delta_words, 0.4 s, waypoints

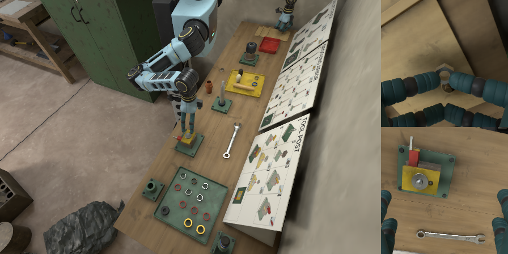R -58 724 538, 0 100 0, 27 0 96, 112, tips 19 -66 131, 19 66 131, -19 66 131, -19 -66 131. L 557 861 1338, 0 100 0, 83 0 56, 7, tips 19 12 109, 19 -12 108, -19 -6 107, -19 6 107. Base. Camera 1741, -7 83 56, 100 9 0

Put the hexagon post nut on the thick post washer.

R right 0t500500500i500500500m500500500r500500500 L left 49 up 85 near 118 ccw 14 close 7t500495497i500508495m500506496r500494496 B500500500
